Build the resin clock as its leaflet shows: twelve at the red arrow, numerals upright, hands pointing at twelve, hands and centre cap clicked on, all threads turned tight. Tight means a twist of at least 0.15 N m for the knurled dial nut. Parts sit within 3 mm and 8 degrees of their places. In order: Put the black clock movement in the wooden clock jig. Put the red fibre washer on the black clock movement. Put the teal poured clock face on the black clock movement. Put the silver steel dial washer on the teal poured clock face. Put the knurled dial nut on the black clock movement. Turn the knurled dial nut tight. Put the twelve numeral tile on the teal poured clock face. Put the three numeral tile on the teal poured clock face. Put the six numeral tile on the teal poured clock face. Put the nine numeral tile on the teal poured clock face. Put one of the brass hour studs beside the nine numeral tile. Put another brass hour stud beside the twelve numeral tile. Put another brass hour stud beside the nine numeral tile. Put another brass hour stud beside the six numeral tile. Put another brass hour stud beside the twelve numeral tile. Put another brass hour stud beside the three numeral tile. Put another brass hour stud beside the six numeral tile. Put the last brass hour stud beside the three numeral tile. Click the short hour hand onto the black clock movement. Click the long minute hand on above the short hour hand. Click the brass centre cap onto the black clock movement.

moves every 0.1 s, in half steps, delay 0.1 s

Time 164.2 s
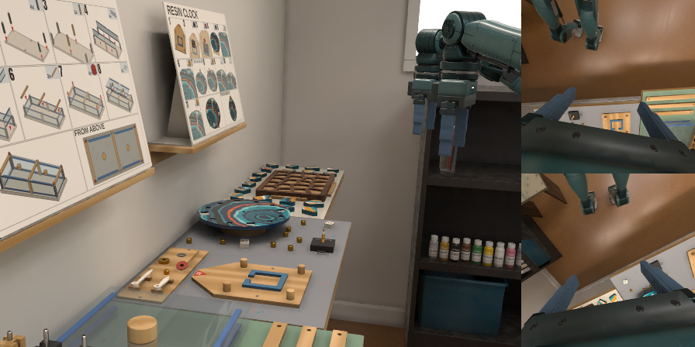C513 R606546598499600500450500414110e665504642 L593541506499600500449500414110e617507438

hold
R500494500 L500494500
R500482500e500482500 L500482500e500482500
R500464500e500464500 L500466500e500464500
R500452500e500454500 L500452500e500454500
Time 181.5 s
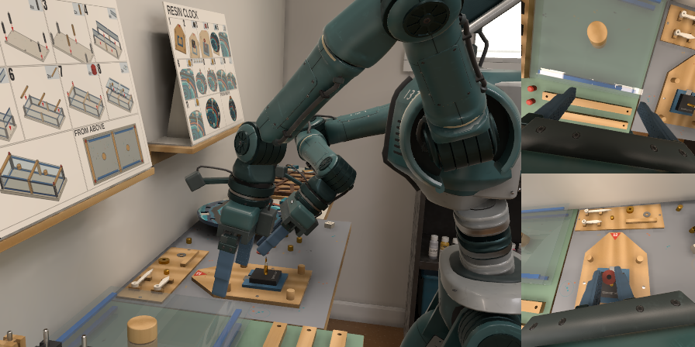C513 R505597519431573500500500600023e535550593 L492583453480598505524499597110e545481412

R503502499
hold
R500502500
hold
hold
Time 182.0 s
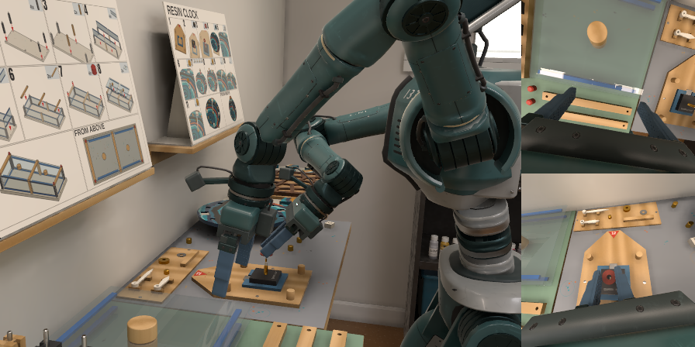C513 R506598518430572502503500600023e534550591 L492583453480598505524500597110e544481412

hold
R499502502
hold
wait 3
R501502498e495486497
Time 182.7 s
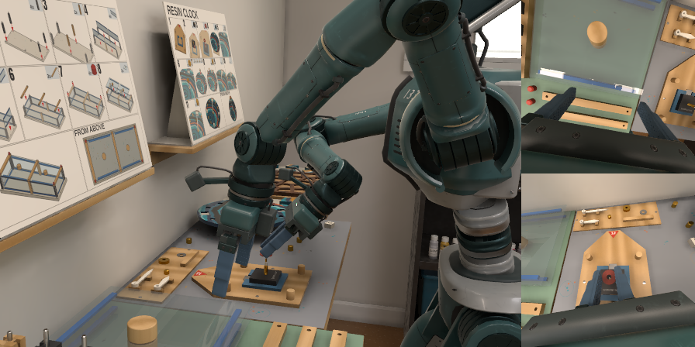C513 R506598518430572502503500600023e534550591 L492583453480598505524500597110e544481412

R501504498498500499500e495484497
R500508500e497490496
R502512501e499498497
R500512500e499498497
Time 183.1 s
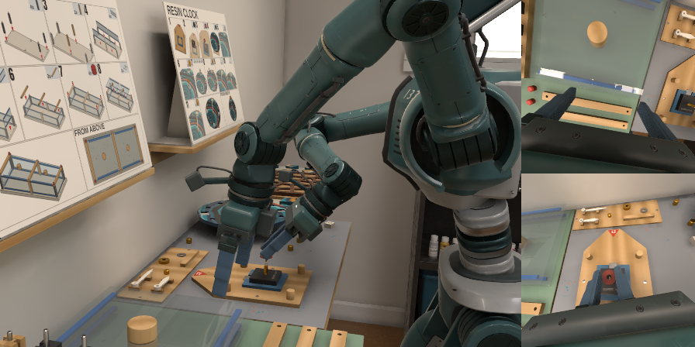C513 R506600518431572501503501600023e534547591 L492583453480598505524500597110e544481412

R500510500e499498497
R500510500
R500512500
R500512500
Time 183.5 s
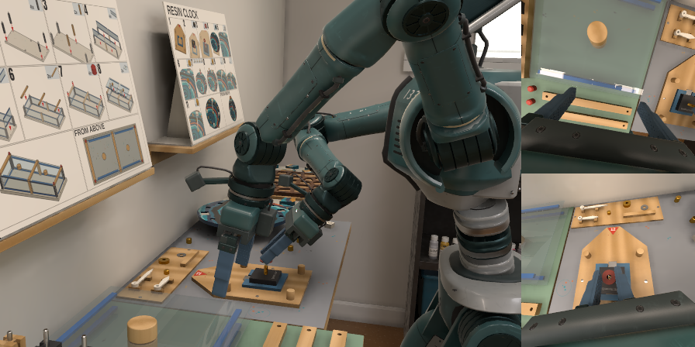C513 R506602518431572501503501600023e534548591 L492583453480598505524500597110e544481412

R500512500
R500512500
R500512500
R500512500
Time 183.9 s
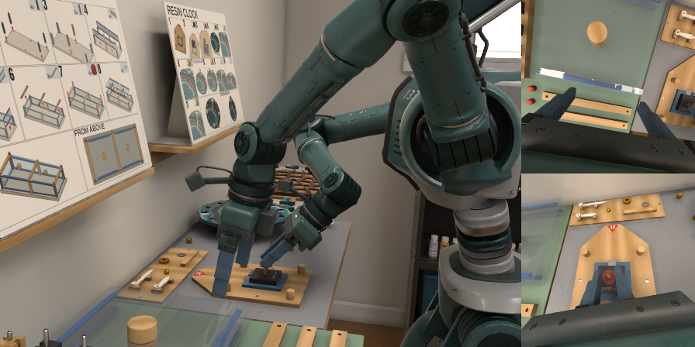C513 R506604518431572501503501600023e534549590 L492583453480598505524500597110e544481412

R500512500
R500512500
R500512500
R500510500
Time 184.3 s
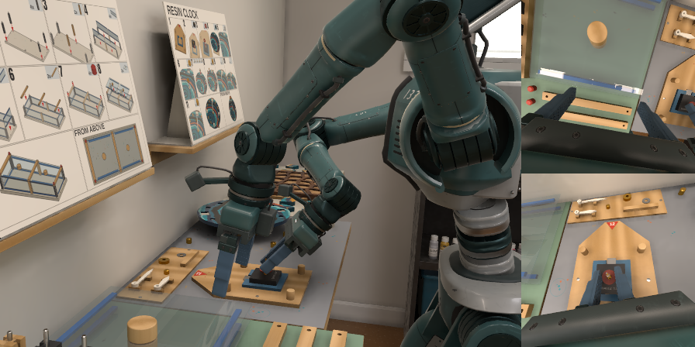C513 R506607518431572501503501600023e534550590 L492583453480598505524500597110e544481412

R500510500
R502508501
hold
hold
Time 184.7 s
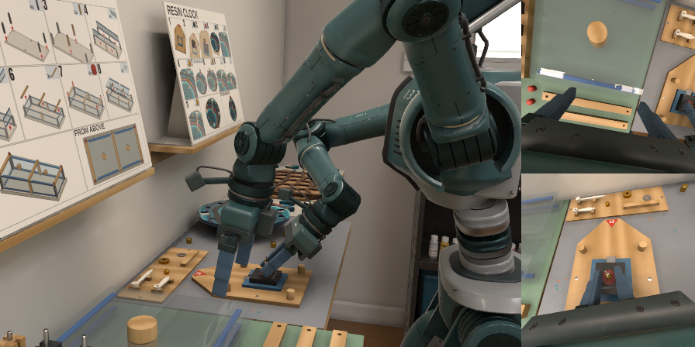C513 R506608518430572501503501600023e535551590 L492583453480598505524500597110e544481412

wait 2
L499498497499498502500
L500496491499496502500
L499494484499494502500
L498492477499494502500e520506483
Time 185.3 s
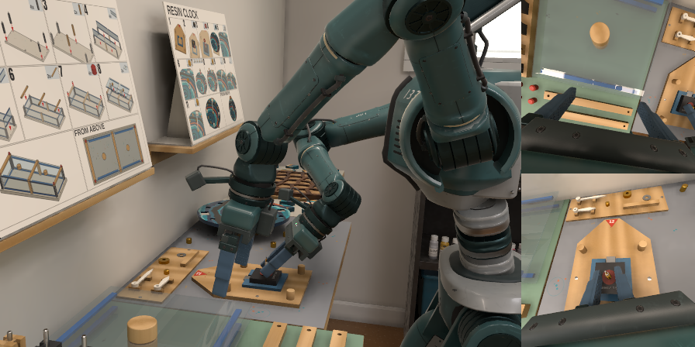C513 R506608518431572501503501600023e535551590 L492583452479598505522500598110e545480412

L497488470499492502500e526508475
L500488464501490503500e531510473
L502488461500488504500e536510473
L504490460500488504500e538516472
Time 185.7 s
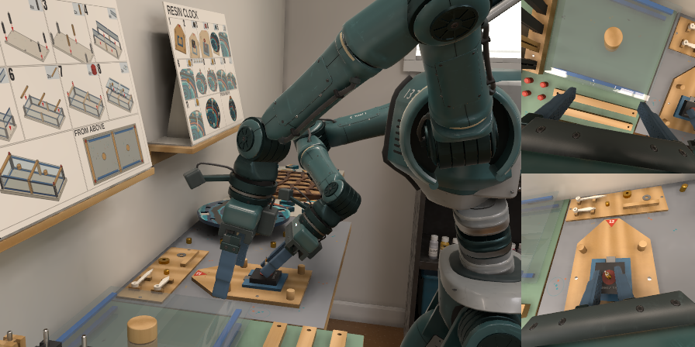C513 R506608518431572501503501600023e535551590 L492580444476597503514500599110e552483405

L507490459501486503500e540520469
L509494460502486501500e541526467
L511496461502486501500e541532467
L512502466504486500500e541538467
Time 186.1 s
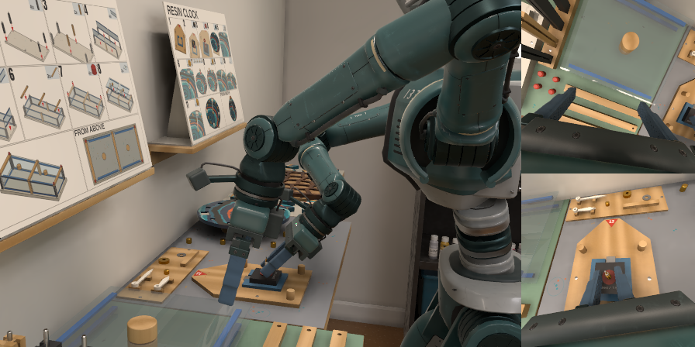C513 R506608518431572501503501600023e535551590 L493579436475597502506499600110e559486400

L513504473504488500500e537544467
L514510480505490498500e532550467
L512512488507492499500e528554471
L511516496508494497500e522558473
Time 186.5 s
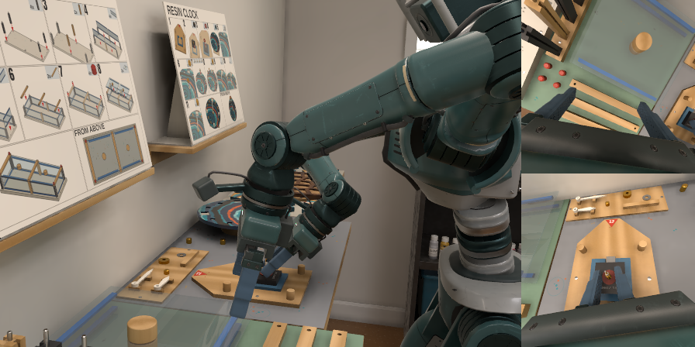C513 R506608518431572501503501600023e535551590 L496580431475597505497494600110e569498391

L511518505506498496500e514562476
L507518512506500496500e505564480
L503518521506502496500e497562483
L500516527506504496500e490556488
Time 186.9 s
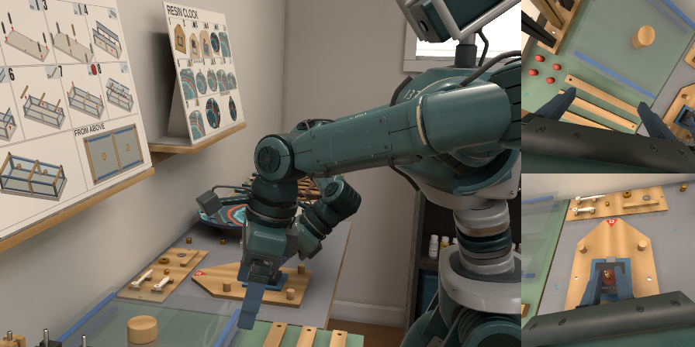C513 R506608518431572501503501600023e535551590 L498584432477597510496489599110e571508388

L498514530504508497500e484554492
L497512534502510496500e475552497
L493508537501512498500e471546499
L491506536498512499500e469540500
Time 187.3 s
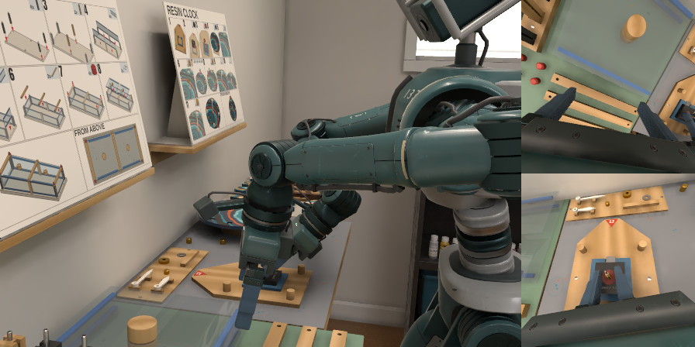C513 R506608518431572501503501600023e535551590 L497587440480597514503487599110e566522386

L490502533496512500500e467530504
L490498533496512500500e463522506
L490496529496514500500e467518508
L489494526493514501500
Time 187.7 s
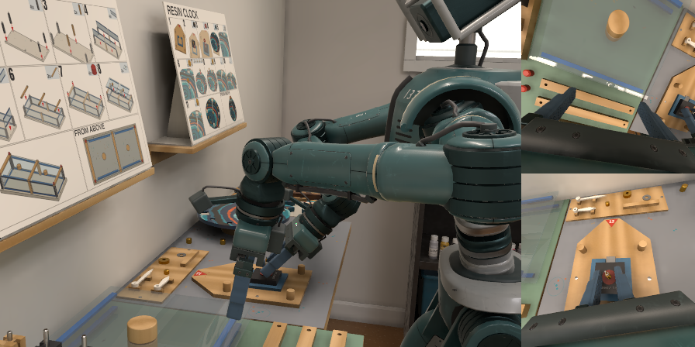C513 R506608518431572501503501600023e535551590 L495587447482598512512490599110e558528387

L489492522492510503500
L488490519492510503500e471508508
L490492515495508502500e477504506
Re498498499 L492492512495508502500e479496507
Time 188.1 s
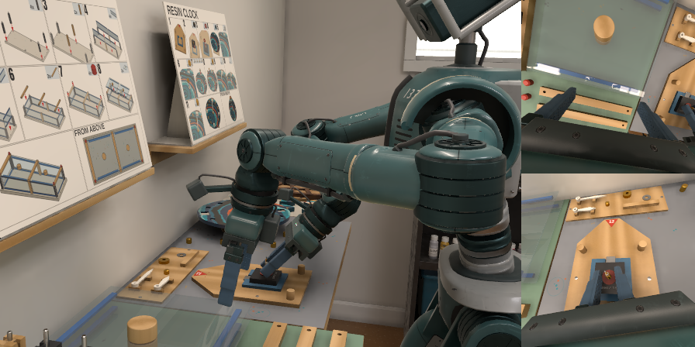C513 R506608518431572501503501600023e535551590 L493585451481598508519496598110e554530389

L494494508495506502500e481496506
L495492506495506502500e484496505
L497494505e487498503
L498498504497502501500e493500501
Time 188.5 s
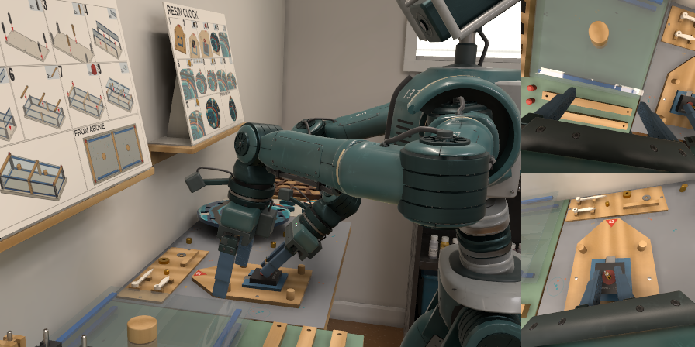C513 R506608518431572501503501600023e534551590 L492584452480598505523499597110e550529390

Le497500501
L500500500500500500500
hold
hold
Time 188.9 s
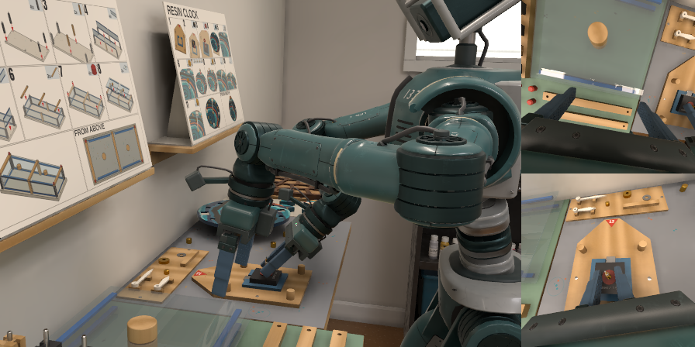C513 R506608518431572501503501600023e534551590 L492583453480598505523500597110e549529391

R498500499500500500512
hold
hold
hold
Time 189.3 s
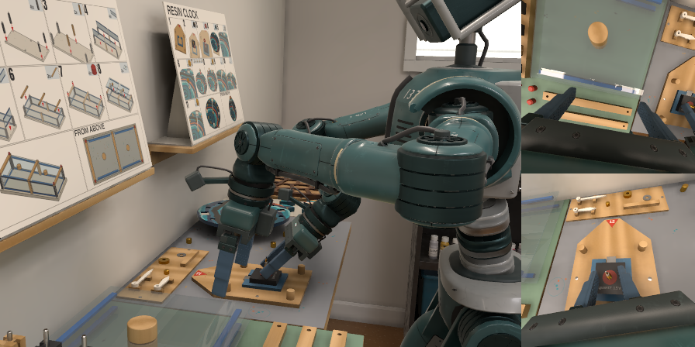C513 R506608518431572501503501600035e534551590 L492583453480598505523500597110e549529391

R500496500
R500484500501496498500
R501466503502490496510 L500500504500500500460
R500440509502480492500 L499502515500506500460
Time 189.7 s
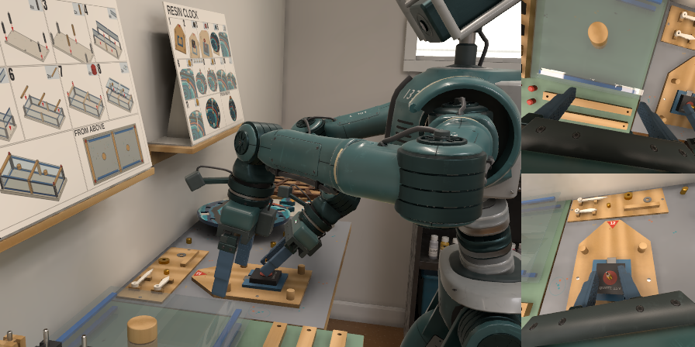C513 R506605518431573500499500600039e534548592 L492583453480598505523500597105e549529391

R497430528503470490500 L498504535499514502460
R494452571504464488500 L495508564499522502460
R493484608504464487500e558442640 L493510590498532504460e432504538
R493500626506464487500e581444643 L492514612498540504467e413504553
